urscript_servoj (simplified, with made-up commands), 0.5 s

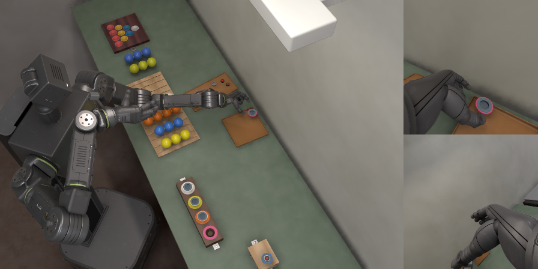R joints 118 29 -68 129 -116 63 -26, 345 113 585, 2 96 -28, 100 -3 -4, 81, tips 13 -10 103, 18 89 104, 3 90 105, -11 90 102, -24 88 86. L joints 13 27 13 79 -10 -52 99, 571 544 58, 71 0 -71, 0 -100 1, 38, tips 12 -4 105, 13 -74 106, 5 -36 62, -9 -34 55, -18 -33 50. Torso joints 818. Base. Camera 844 -605 1729, -21 48 -85, 94 34 -3
right: servoj([2.0661, 0.4996, -1.1862, 2.2493, -2.0302, 1.0912, -0.4615])
right: rq_move(0)
right: set_thumb([0.013, -0.010, 0.103])
right: set_index([0.018, 0.089, 0.104])
right: set_middle([0.003, 0.090, 0.105])
right: set_ring([-0.011, 0.090, 0.102])
right: set_little([-0.024, 0.088, 0.086])
left: servoj([0.2254, 0.4690, 0.2190, 1.3815, -0.1666, -0.9021, 1.7337])
left: rq_move(133)
left: set_thumb([0.012, -0.004, 0.105])
left: set_index([0.013, -0.074, 0.106])
left: set_middle([0.005, -0.036, 0.062])
left: set_ring([-0.009, -0.034, 0.055])
left: set_little([-0.018, -0.033, 0.050])
set_torso([0.818])
set_base([0.000, 0.000, 0.0000])

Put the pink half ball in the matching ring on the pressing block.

right: servoj([2.0671, 0.4994, -1.1855, 2.2505, -2.0299, 1.0922, -0.4602])
left: servoj([0.3466, 0.4524, 0.1541, 1.1582, -0.2389, -0.7885, 1.7935])
left: rq_move(132)
left: set_thumb([0.012, -0.004, 0.104])
left: set_index([0.012, -0.074, 0.106])
left: set_little([-0.017, -0.033, 0.050])
